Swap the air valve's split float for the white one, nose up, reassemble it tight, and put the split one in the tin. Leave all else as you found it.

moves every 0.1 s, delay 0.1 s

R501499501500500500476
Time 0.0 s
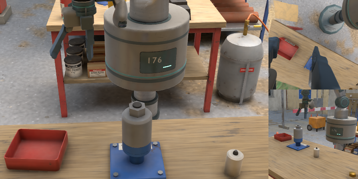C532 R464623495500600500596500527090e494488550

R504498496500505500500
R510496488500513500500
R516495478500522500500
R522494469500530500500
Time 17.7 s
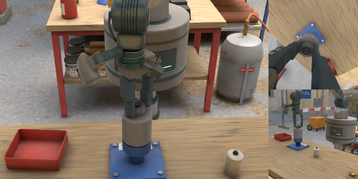C532 R498633438500600499431500427039e506511514

R512499500500441500500
R512499502500441500500
R512499504500441500500
R511498506500440500500
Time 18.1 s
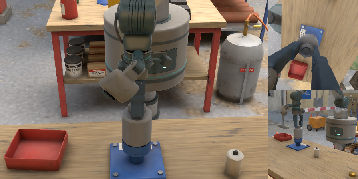C532 R502632437500600500511500401039e508512513

R510498508500440500500
R509498510500441500500
R507498511500441500500
R505498512500441500500
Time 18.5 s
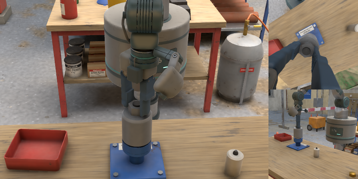C532 R506632439500600500583500445039e510510514

R503498512500441500500
R501498512500441500500
R499498512500441500500
R497498511500441500500
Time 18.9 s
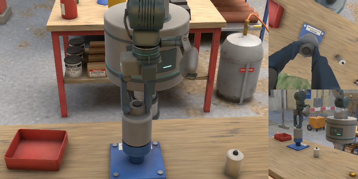C532 R506632443500600500596500528039e510508516

R495498510500441500500
R494498508500440500500
R493498506500440500500
R492498504500441500500
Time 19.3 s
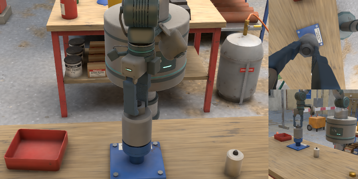C532 R503632446500600500540500592039e509506518

R492498502500441500500
R493498499500440501500
R493498498499440500500
R495498496499440500500
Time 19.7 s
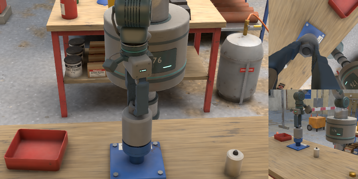C532 R499632446500600500456500590039e507507518

R496498495499444500518
R499498497499464500500
R501498500499486500500
hold
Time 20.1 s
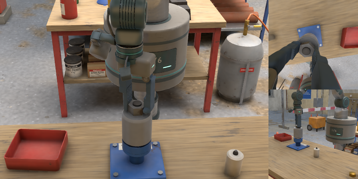C532 R497632444500600501407500538049e506508517

R502499502499504500500
R502498506500524500500
R503498511500545500500
R506498512500556500500
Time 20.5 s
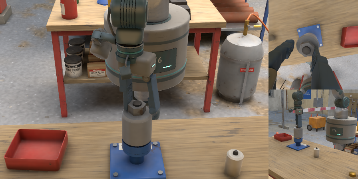C532 R497632444500600500413500549057e506507517

R510498509500559500500
R513498506500559500500
R514499503500559500500
R514499500500559499500
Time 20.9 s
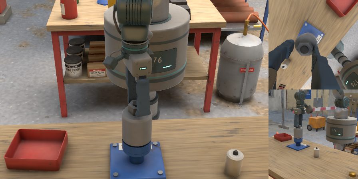C532 R501632448500600500479500598057e508505519

R512498497500559499500
R511498495500559500500
R511499493500558500500
R509499491500558499500
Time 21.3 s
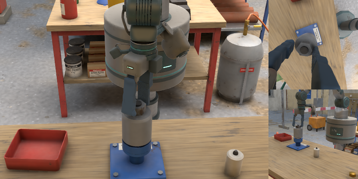C532 R506632447500600500562500579057e510506519

R506499490500559499500
R502498489500559500500
R500499489500559500500
R498499489500559500500
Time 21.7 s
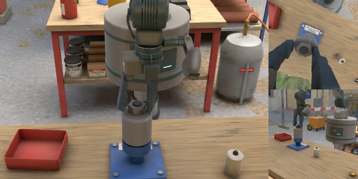C532 R508632442500600500600500503057e511508516

R495499489500558500500
R492498491500558501500
R490499493500559501500
R489498496499559501500
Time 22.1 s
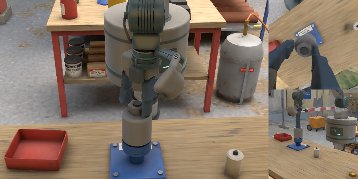C532 R506632437500600501567500426057e510511513

R488498498499558501500
R488498501500558500500
R489499504500559500500
R489499507500559501500
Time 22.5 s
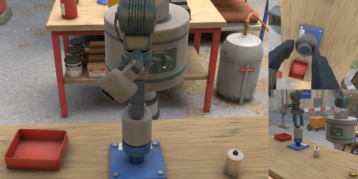C532 R501632435501600500486500401057e507512512

R491499509500554501497
R497499508500534500500
R503499506500513500500
R504499504500502500460
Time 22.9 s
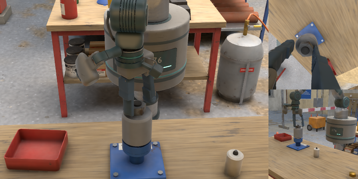C532 R497632438500600499424500435054e506511514

R503499502501499500460
R502499503501499500460
hold
hold
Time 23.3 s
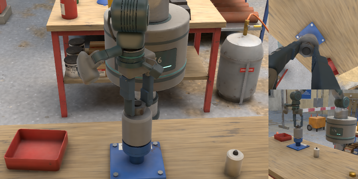C532 R498632438500600500422500437039e506511514

R505499500500475500500
R509499498500451500500
R511499498500441500500
R512499500500440500500
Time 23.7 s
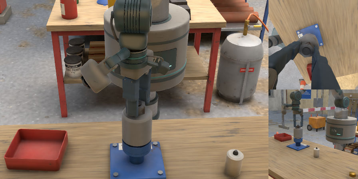C532 R499632437500600500458500409039e507511514

R512499502500440500500
R512499504500441500500
R511499506500441500500
R510499508500441499500
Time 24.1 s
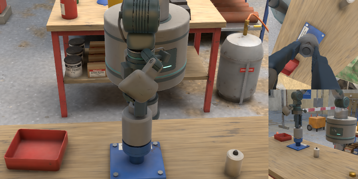C532 R504632437500600500542500409039e509511513

R509499510500441499500
R507499511500440500500
R505499512500440500500
R503499512500441500500
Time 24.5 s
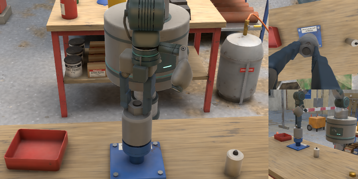C532 R506632440500600499597500475039e510509515

R501499512501441500500
R499499512501441500500
R497499511500441500500
R495498509500441500500
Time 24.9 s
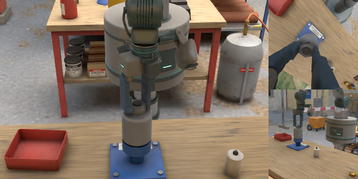C532 R505632444500600499582500557039e510507517

R494498508500440500500
R493498506500440501500
R492498504500440501500
R492498502500440501500
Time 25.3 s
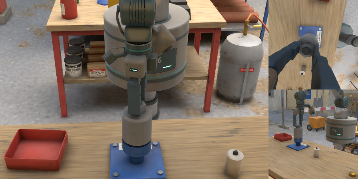C532 R502632446501600500509500600039e508506519

R493498499499440501500
R494499498499440501500
R495499496499440500500
R496499495499444500518
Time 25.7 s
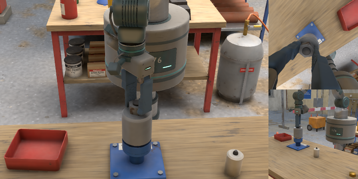C532 R498632445500600500429500571039e507507518

R499499497499464500500
hold
hold
R502499502500503500500
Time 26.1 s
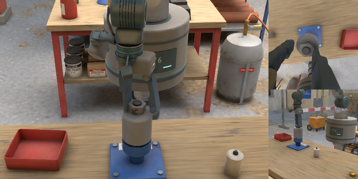C532 R497632444500600500407500536057e506508517

R502498506500523500500
R503498511500546500500
R507497512500557500500
R510497509500559500500
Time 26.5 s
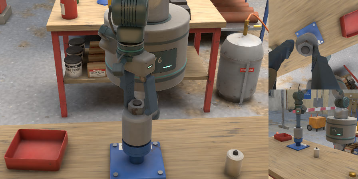C532 R498632446500600500432500573057e506507518

R512499506500559500500
R513499503500559500500
R514499501500558499500
R513499498500558499500
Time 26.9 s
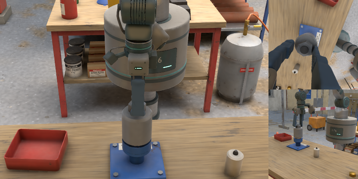C532 R503632448499600500512500599057e508505520

R512499495500559500500
R511498493500559500500
R508498491500559500500
R505499490500559499500
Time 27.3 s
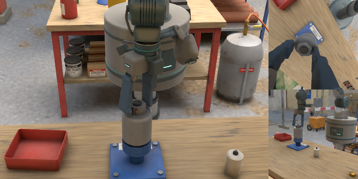C532 R507631445500600500584500555057e511506518

R503499488500558499500
R501499488500558500500
R498499489500559501500
R495499490499559501500
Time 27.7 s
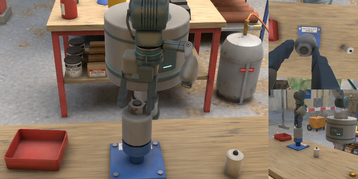C532 R508632440500600501596500471057e511509515

R492498492499558500500
R490498493500558500500
R489499496500559500500
R488499498500559501500
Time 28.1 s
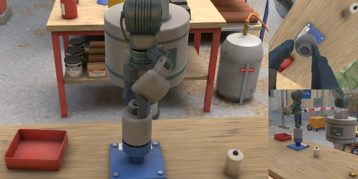C532 R504631436501600500540500408057e509512513

R488498501500559501500
R488498503500558501500
R489499507500558500500
R491499509500555500497
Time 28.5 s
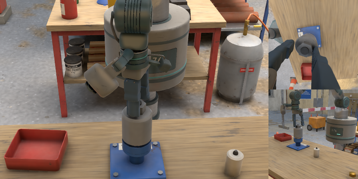C532 R499631436500600500455500411057e507512513

R497499508500535501500
R503498506
R504499504500501500460
R503499503500500500460
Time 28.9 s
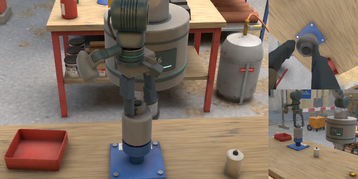C532 R498632438500600499422500437050e506511514

R502499503500500500460
R502499502501499500500
hold
hold
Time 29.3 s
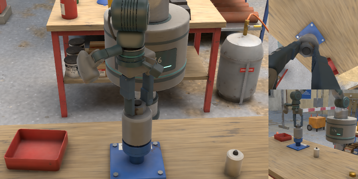C532 R498632438500600500422500437039e506510514

R505499500500477500500
R508499498500454500500
R510499498500444500500
R511499500500444500500
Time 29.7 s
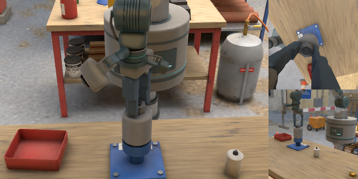C532 R499632437500600500455500410039e507511514

R512499502500444500500
R512499503500444500500
R511499505500444500500
R510499507500444500500
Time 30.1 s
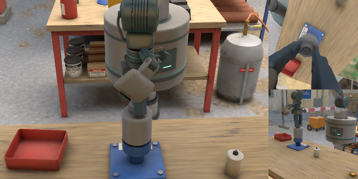C532 R503632437500600500535500406039e509511513

R509499509500444500500
R508499510500444500500
R506499511500444500500
R504499512500444500500
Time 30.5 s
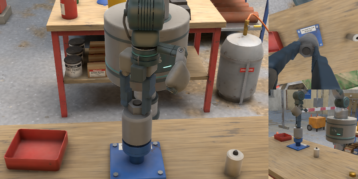C532 R506631440500600499593500463039e510509515

R502499512500444500500
R500499512501444500500
R498499511501444500500
R497499510500444500500
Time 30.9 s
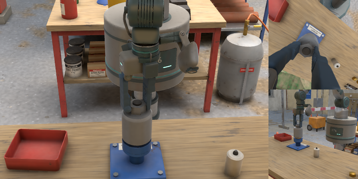C532 R506631444500600499590500543039e510507517

R495499509500444500500
R494499507500444500500
R493499506500444501500
R493499504500444501500
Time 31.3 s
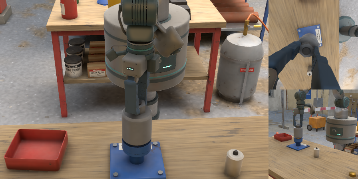C532 R503631446501600500530500595039e509506519

R493499502500444501500
R493499500500444501500
R494499498499444500500
R495498497499447500500
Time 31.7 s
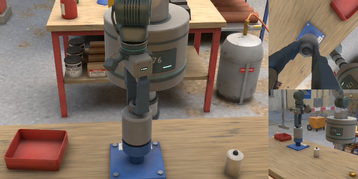C532 R499631446500600500451500587039e507506518

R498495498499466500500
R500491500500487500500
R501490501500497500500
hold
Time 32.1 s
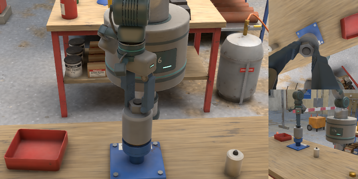C532 R498631445499600501421499561039e506507518

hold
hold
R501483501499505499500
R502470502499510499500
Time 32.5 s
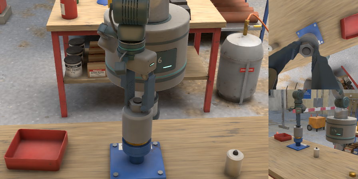C532 R498630445500600501421499562039e506506518

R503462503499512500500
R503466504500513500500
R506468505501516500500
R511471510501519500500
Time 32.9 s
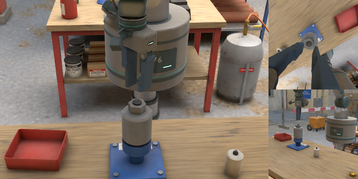C532 R499615446500600499434501575019e507501525

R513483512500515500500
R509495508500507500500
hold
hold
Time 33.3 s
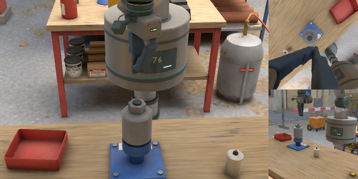C532 R503609449500600500449500586000e509497530

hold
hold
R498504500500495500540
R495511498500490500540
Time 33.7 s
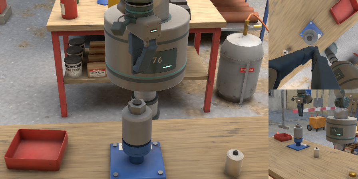C532 R502610449500600500448500585000e509497530

R493514497500488500540
R494514498500488500540
R494513498499488500522
R494513498499488500500
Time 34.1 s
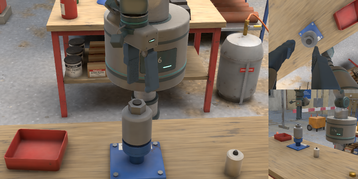C532 R499616447500600500434500575061e508500526

R495514498500489500494
R496515498500491500500
R497518499500495501500
R499519501500498501500
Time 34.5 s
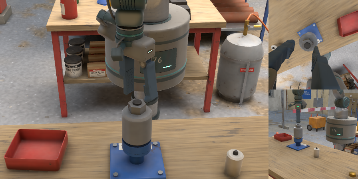C532 R497623445501600500423500564056e506503522

R501520502
R501517501
R502510500499500500500
R503503499
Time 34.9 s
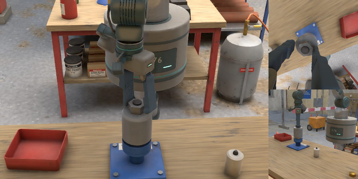C532 R497631445500600501423500563056e506507518

R503498500
hold
hold
R500499501500500500460
R501499501500500500460
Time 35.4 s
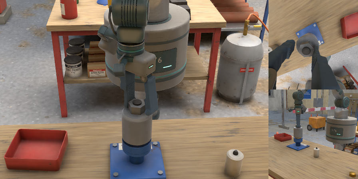C532 R498632445500600500423500563056e506507518

R501499501500500500460
R501498501500500500460
R501498501500500500490
R501498502500500500490
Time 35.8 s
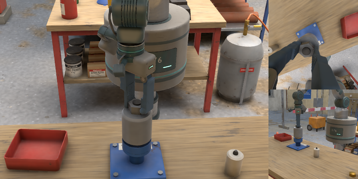C532 R498632445500600500423500563039e506507517

R500498502500500500490
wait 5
R502499503500509500500
R503499504500520500500
R505499505500530500500
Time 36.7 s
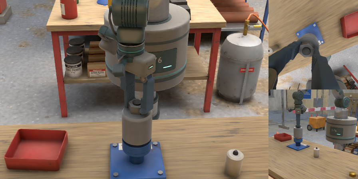C532 R498632445500600500426500567039e506507518

R506499505500537500500
R507499504500540500500
R507499503500538500500
R505499503500524500500
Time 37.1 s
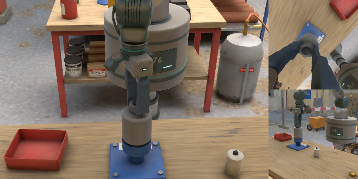C532 R500632446500600500469500595039e507506518

R502499502500507500500
R499499501500490500500
R496499501500475500500
R494498499500460500500
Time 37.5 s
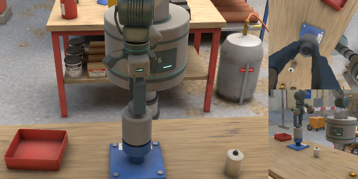C532 R501632446500600500483500599039e508506518

R493498497500449500500
R493498495499444500500
R495498494499447500500
R497494497499467500500
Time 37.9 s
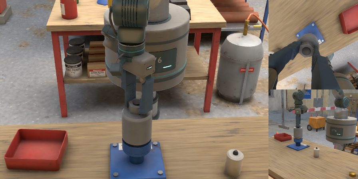C532 R498632445500600500424500565039e506507517

R499490499499488500500
hold
R501491501
hold
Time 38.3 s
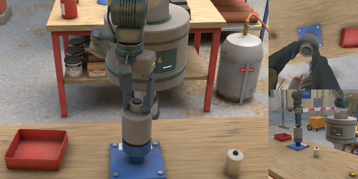C532 R497631443500600500408499539039e506507517

hold
R501486501
R501480501
R501473502499505499500
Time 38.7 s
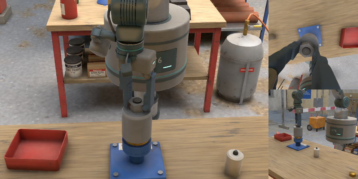C532 R497629444499600500408499539039e506507518

R501471503500510499500
R502466502499513499500
R503465503499514499500
R506465506500517499500
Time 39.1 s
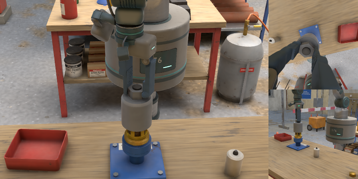C532 R497619444500600500414500550039e507502523

R510468510500520500500
R519481516500523500500
R527494523500524499500
R531504527500525499500
